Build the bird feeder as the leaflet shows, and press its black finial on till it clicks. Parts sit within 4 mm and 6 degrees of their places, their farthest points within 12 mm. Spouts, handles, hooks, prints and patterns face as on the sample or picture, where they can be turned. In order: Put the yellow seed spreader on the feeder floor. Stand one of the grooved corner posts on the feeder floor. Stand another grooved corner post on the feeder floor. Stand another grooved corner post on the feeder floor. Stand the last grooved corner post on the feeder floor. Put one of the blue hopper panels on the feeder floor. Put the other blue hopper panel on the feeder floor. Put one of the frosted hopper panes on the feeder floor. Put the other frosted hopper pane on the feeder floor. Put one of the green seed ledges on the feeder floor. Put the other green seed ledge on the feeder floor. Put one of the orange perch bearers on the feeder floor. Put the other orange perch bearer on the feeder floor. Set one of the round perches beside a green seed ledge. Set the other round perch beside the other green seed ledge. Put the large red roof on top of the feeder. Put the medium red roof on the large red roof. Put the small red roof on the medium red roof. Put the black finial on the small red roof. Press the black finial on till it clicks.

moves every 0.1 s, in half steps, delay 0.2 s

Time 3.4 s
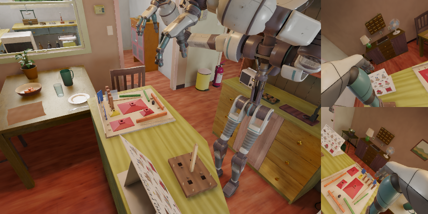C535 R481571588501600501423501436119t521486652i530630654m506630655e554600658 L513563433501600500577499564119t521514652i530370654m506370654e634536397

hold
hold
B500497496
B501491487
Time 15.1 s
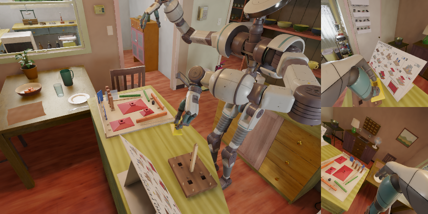C535 R484571640500600500412500453119t521486652i530630654m506630655e570600693 L531635411456589487473500596008t521463653i524424655m509444579e640584382

L570478432501476498500e564472485
L563488439501478498500e557490487
L539512461500486497500
L515526484
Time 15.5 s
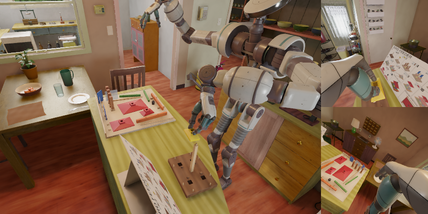C535 R484571640500600500412500453119t521486652i530630654m506630655e570600693 L544631398458589481459500591008t522463653i524424655m509444579e654578379

L502520497
hold
L499500502
hold
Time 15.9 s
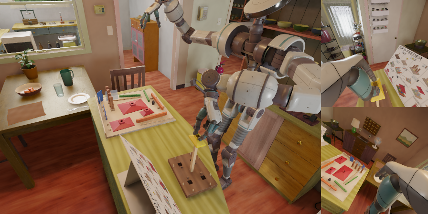C535 R483571640500600500412501453119t521486652i530630654m506630655e570600693 L546635396460589480457501590008t522463653i524424655m509444579e655580378

hold
L501504496501500498500
L499506494502500497500
L499510494
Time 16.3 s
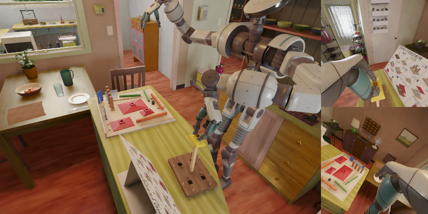C535 R484571640500600500412500453119t521486652i530630654m506630655e570600693 L546636396460590480456500590008t522463653i524424655m509444579e655580378

L500510497501500498500
L500510500
L500510500
L500512500
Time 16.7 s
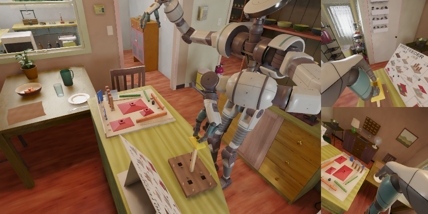C535 R484571640500600500412500453119t521486652i530630654m506630655e570600693 L546638395461590481457500590008t522463653i524424655m509444579e655581378

L498512499
L498510499
L500510500
L502512501
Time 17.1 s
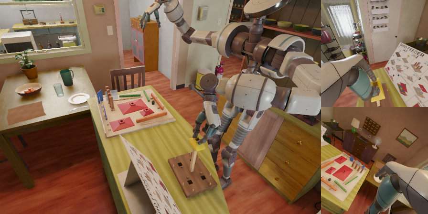C535 R484571640500600500412500453119t521486652i530630654m506630655e570600693 L546640395461590481457500590008t522463653i524424655m509444579e655582378

L502512501
L500512500
L500508500
hold
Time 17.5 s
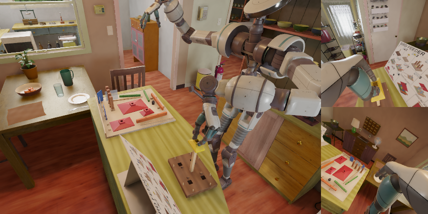C535 R484571640500600500412500453119t521486652i530630654m506630655e570600693 L546642395461590481457500590008t522463653i524424655m509444579e655583378

hold
L500502500
L500514500
L501530498
L501548498
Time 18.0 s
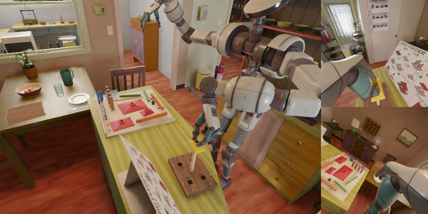C535 R484571640500600500412500453119t521486652i530630654m506630655e570600693 L546645395461590481456500590008t522463653i524424655m509444579e655583379

L500560500
L500564500
L500564500
L500564500e490520503
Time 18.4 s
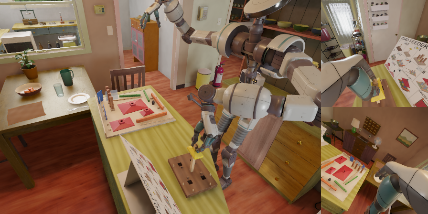C535 R484571640500600500412500453119t521486652i530630654m506630655e570600693 L546658395462590481456500590008t522463653i524424655m509444579e654589379

L502564501
L500564500
L500564500
L500564500
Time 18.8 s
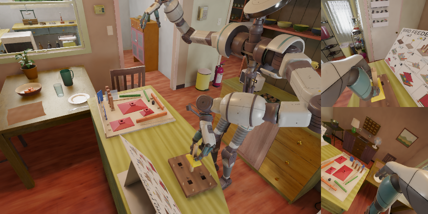C535 R484571640500600500412500453119t521486652i530630654m506630655e570600693 L546672395462590481456500590008t522463653i524424655m509444579e652594380

L501558498
L503548500
L500534500
L500522500
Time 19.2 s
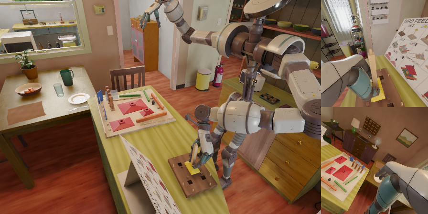C535 R484571640500600500412500453119t521486652i530630654m506630655e570600693 L546684395461590481457500590008t522463653i524424655m509444579e650600381

L500516500
hold
hold
hold
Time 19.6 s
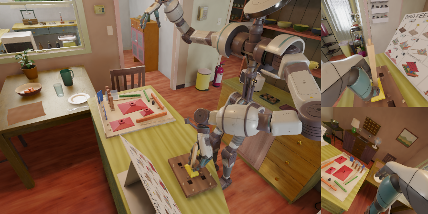C535 R484571640500600500412500453119t521486652i530630654m506630655e570600693 L546687395461590481457500590008t522463653i524424655m509444579e649601381

Lt502488497i502511497
Lt501496499i501504499
Lt500501500i500499500
hold
L500500500t500501500i500499500
Lt500501500i500499500
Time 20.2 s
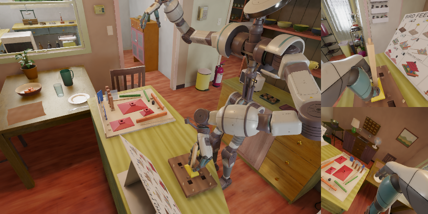C535 R484571640500600500412501453119t521486652i530630654m506630655e570600693 L546687395461590481457500590011t522465653i524422655m509444579e650601381

Lt500503500i499497500
Lt500503500
Li499497500m500500501
Lt500499500i500498500m500501507
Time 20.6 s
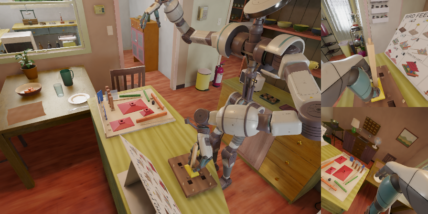C535 R484571640500600500412500453119t521486652i530630654m506630655e570600693 L546687395461590481457500590014t521467653i523421655m509444579e650601381

Lt500499500i500498500
Lm500501505
L502498501m500502505
L508484503m500502505
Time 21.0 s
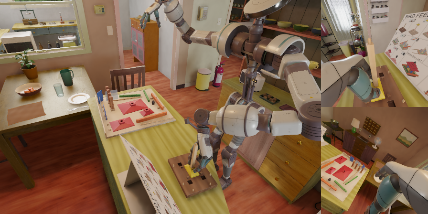C535 R484571640500600500412500453119t521486652i530630654m506630655e570600693 L546687395461590481457500590015t521467653i523418655m509446585e650601381

L514466508
L522448511m500500503
L529432511m500499502e529464491
L538418503500506497500e547454487
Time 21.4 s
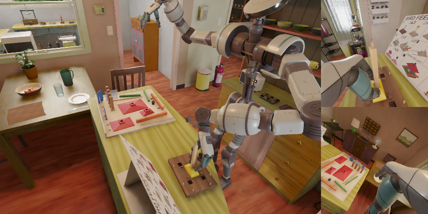C535 R484571640500600500412501453119t521486652i530630654m506630655e570600693 L549680397461590481457500590014t521467653i523417655m509448590e653599380

L544410488499516494500m499499502e568450486
L553422459498528489500m499499502
L555430433498540486500
L557438423498544483500
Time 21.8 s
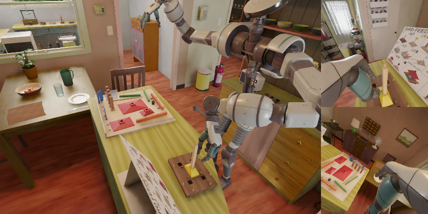C535 R483571640501600500412501453119t521486652i530630654m506630655e570600693 L558662394463592484467503595015t521467653i523417655m508447592e668588377

L559438424498546483500
L558438426496546485500
L556438425496546485500
L556436425496546485500
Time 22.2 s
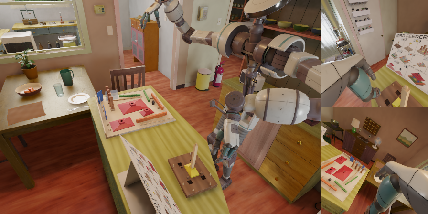C535 R484571640500600500412500453119t521486652i530630654m506630655e570600693 L571649377472596494501507600015t521467653i523417655m508446593e697582378

L556436425496546485500
L557438423496546485500
L556440422496546485500
L554440423496546485500
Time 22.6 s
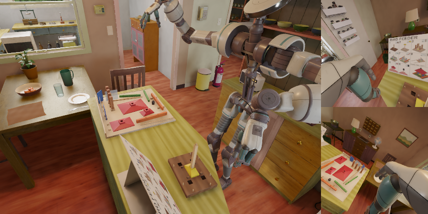C535 R484571640500600500412500453119t521486652i530630654m506630655e570600693 L583635361483598499536507593015t521467653i523417655m508446593e720581384

L555438426496544485500
L552440429498542486500
L548448436498540486500
L536460452497532490500
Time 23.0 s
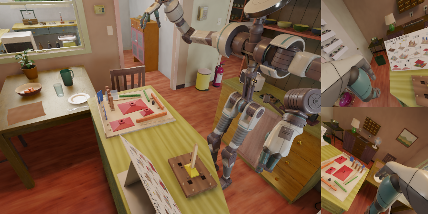C535 R484571640500600500412500453119t521486652i530630654m506630655e570600693 L596622345494600501565503576015t521467653i523417655m508446593e730581388

L524474468498520493500
L512488484498510496500
L504496495
hold
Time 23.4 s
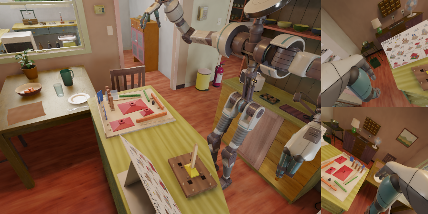C535 R484571640500600500412500453119t521486652i530630654m506630655e570600693 L602616338499600500577500563015t521467653i523417655m508446593e731581389

hold
hold
Ri499500500m500492500
Ri496500500m500468494
Ri493500499m501438471
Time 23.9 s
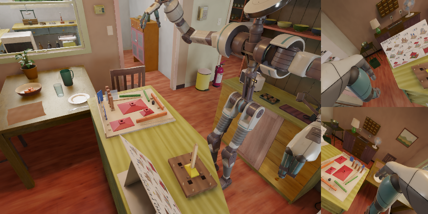C535 R484571640500600500412500453119t521486652i529630654m506625654e570600693 L602616338500600500577500563015t521467653i523417655m508446593e731581389

Ri493500499m502436445
Rm502461452
Rm502487472
Rm501497491
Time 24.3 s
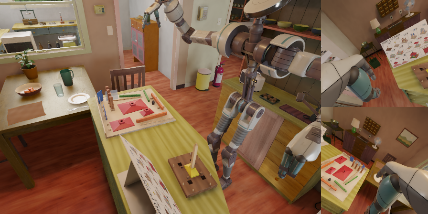C535 R484571640500600500412500453086t521486652i522629653m508556602e570600693 L602616338500600500577500563015t521467653i523417655m508446593e731581389

Rm501499493
hold
Rm500500497
R498502499
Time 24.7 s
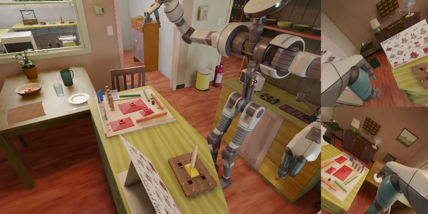C535 R484571640500600500412500453085t521486652i522629653m509555594e570600693 L602616338500600500577500563015t521467653i523417655m508446593e731581389

R494506498498500499500
R492510497498502499500
R488512496498502499500e494506495
R485514494497502498500e492510494
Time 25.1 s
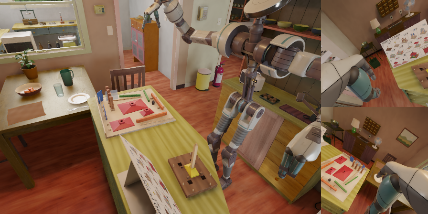C535 R483572640501600500412501453085t521486652i522629653m509555593e570600693 L602616338500600500577500563015t521467653i523417655m508446593e731581389

R483518492496502499500e492508494
R480522490496502499500e495514494
R478524489495504496500e493514492
R475524487495504496500e489508492
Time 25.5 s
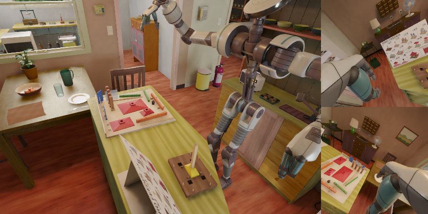C535 R479576638502600497411501455085t521486652i522629653m509555593e569602692 L602616338500600500577500563015t521467653i523417655m508446593e731581389

R472532484495504496500e487512490
R470534480494504498500e488518489
R467530478494504498500e488516489
R466538475492504497500e485516486 L500500500
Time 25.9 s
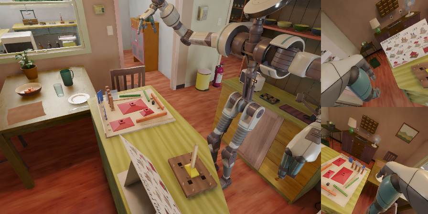C535 R472583634505600492409501458085t521486652i522629653m509555593e566605690 L602615338499600500577501563015t521467653i523417655m508446593e731581389

R464542471492504497500e484518485
R463540470492504497500e482522481
R461542466495504496500e480520480
R460546460495504496500e478518479
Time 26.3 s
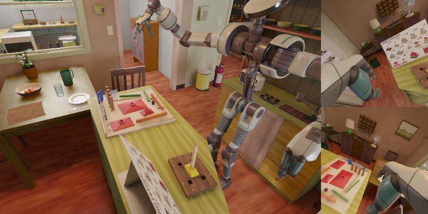C535 R466590628508599488408502460085t521486652i522629653m509555593e563608687 L602616338500600500577500563015t521467653i523417655m508446593e731581389

R459546455492504497500e478518479
R460546453494504498500e477518478
R460546450495504496500e473516475
R461546446495502496500
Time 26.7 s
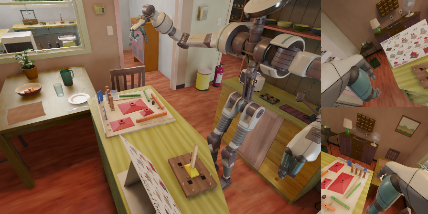C535 R457601619511598484407504463085t521486652i522629653m509555593e558611683 L602616338500600500577500563015t521467653i523417655m508446593e731581389

R460546443496502499500
R460546440496504499500e473510473
R462544437e472504474
R463542435498502499500e470502473
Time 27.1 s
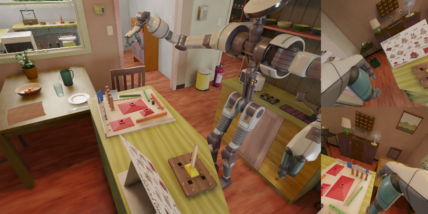C535 R447612605513597480407506465085t521486652i522629653m509555593e551613676 L602616338500600500577500563015t521467653i523417655m508446593e731581389

R465544434498502499500e471500471
R465538434e471496471
R466536435e471494471
R469540435502502501500e471494471
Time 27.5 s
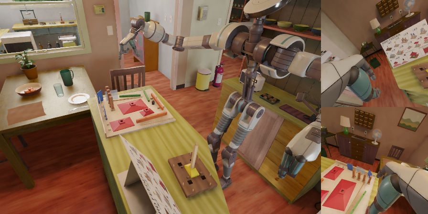C535 R439621591514597480406506466085t521486652i522629653m509555593e544613670 L602616338500600500577500563015t521467653i523417655m508446593e731581389

R471532436e473490473
R473530435502502504500e473488473
R474530441504502505500e473486473
R475526444e475482474
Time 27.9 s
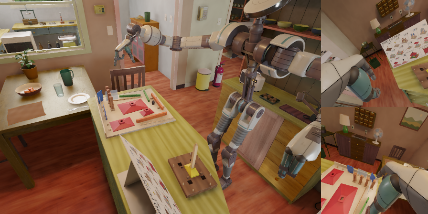C535 R433627579513597481406506467085t521486652i522629653m509555593e537611663 L602616338500600500577500563015t521467653i523417655m508446593e731581389

R476524445504500505500e475480474
R477522451505500506500e475478474
R477520453505500506500e476478475
R478514456504502505500e478476476
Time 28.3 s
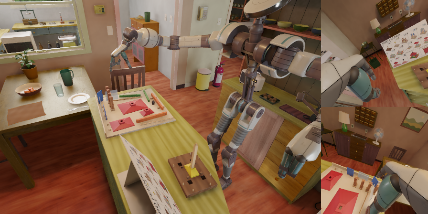C535 R427634566510598485406505467085t521486652i522629653m509555593e531607656 L602616338500600500577500563015t521467653i523417655m508446593e731581389

R480516460504502505500e481476476
R481512466505500506500e481476478
R480508470507500508500e483474480
R482512474505500506500e484478481
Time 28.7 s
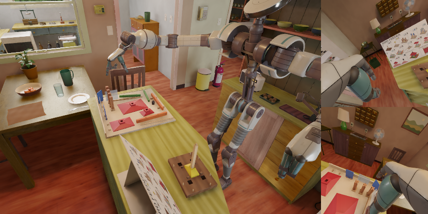C535 R423636559507599488405503468085t521486652i522629653m509555593e526601651 L602615337499600500577500563015t521467653i523417655m508446593e731581389

R482502477505500506500e488474483
R483504482505500506500e489476484
R484506485505502506500e488480483
R485502486505502506500e490480487
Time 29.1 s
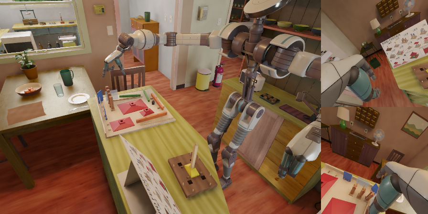C535 R418638554502600493405500468085t521486652i522629653m509555593e523596646 L602616338500600500577500563015t521467653i523417655m508446593e731581389

R487502488504500505500e491480488
R487500490504500505500e494482491
R488496493504500505500e496482492
R491500496502500504500e495486494
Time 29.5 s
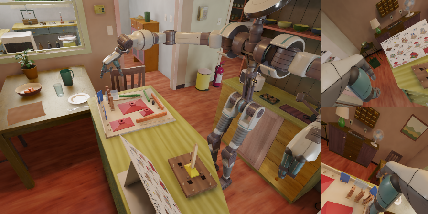C535 R415638551498600496405497468085t521486652i522629653m509555593e521592644 L602616338500600500577500563015t521467653i523417655m508446593e731581389

R492500497502500504500e496490495
R494500498e498492496
R496498499502500501500e498492496
R497502500
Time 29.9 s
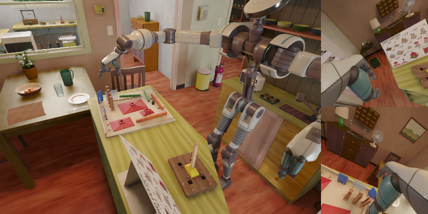C535 R413638551496600498405495468085t521486652i522629653m509555593e520589643 L602616338500600500577500563015t521467653i523417655m508446593e731581389

hold
hold
hold
hold
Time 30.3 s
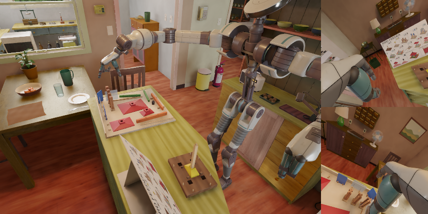C535 R413638551496600498405496468085t521486652i522629653m509555593e520589642 L602616338500600500577500563015t521467653i523417655m508446593e731581389

R500496500i500497501
R500484500t500503501i500489502
R498472496t500507502i500486502
R492476481502500501500t500510501i500486501
R482494467t500511501i500489500
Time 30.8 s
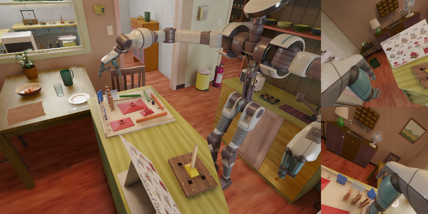C535 R413635551496600498405496468078t522489653i522619655m509555593e520588642 L602616338500600500577500563015t521467653i523417655m508446593e731581389

R479534464t500510500i500490500
R483572472t500510500i500490500e490522473
R490596487t500510500i500489500e495530486
R495596496t500510500i500489500e500534493
